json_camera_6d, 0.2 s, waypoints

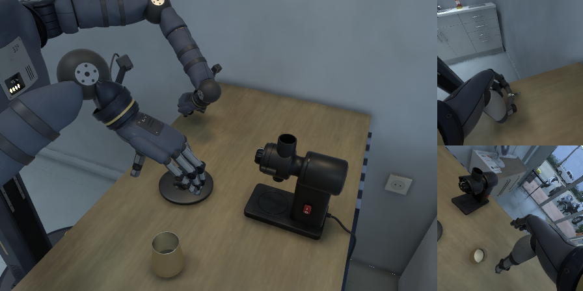R -92 54 631, -1 79 61, 99 11 -12, 96, tips 15 -12 123, 21 106 124, 4 106 125, -13 107 122, -28 104 102. L -84 -127 1294, 18 40 90, 92 25 -30, 0, tips 18 -35 106, 19 -55 108, 6 -45 63, -10 -42 57, -22 -42 51. Base. Camera 717, 1 -79 -61
{"right": {"position": [-0.092, 0.054, 0.631], "rotation": [0.165, -0.605, 0.779, 0.986, 0.112, -0.122], "gripper": 0.096, "thumb": [0.015, -0.012, 0.123], "index": [0.021, 0.106, 0.124], "middle": [0.004, 0.106, 0.125], "ring": [-0.013, 0.107, 0.122], "little": [-0.028, 0.104, 0.102]}, "left": {"position": [-0.084, -0.127, 1.294], "rotation": [0.341, -0.882, 0.325, 0.923, 0.247, -0.296], "gripper": 0.000, "thumb": [0.018, -0.035, 0.106], "index": [0.019, -0.055, 0.108], "middle": [0.006, -0.045, 0.063], "ring": [-0.010, -0.042, 0.057], "little": [-0.022, -0.042, 0.051]}, "base": [0.000, 0.000, 0.000]}

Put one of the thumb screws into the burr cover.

{"right": {"position": [-0.091, 0.053, 0.631], "rotation": [0.165, -0.605, 0.779, 0.986, 0.112, -0.122], "gripper": 0.096, "thumb": [0.015, -0.012, 0.123], "index": [0.021, 0.106, 0.124], "middle": [0.004, 0.106, 0.125], "ring": [-0.013, 0.107, 0.122], "little": [-0.028, 0.104, 0.102]}, "left": {"position": [-0.082, -0.137, 1.284], "rotation": [0.344, -0.882, 0.322, 0.921, 0.249, -0.300], "gripper": 0.000, "thumb": [0.018, -0.040, 0.104], "index": [0.020, -0.051, 0.106], "middle": [0.006, -0.044, 0.064], "ring": [-0.010, -0.043, 0.056], "little": [-0.021, -0.041, 0.051]}, "base": [0.000, 0.000, 0.000]}
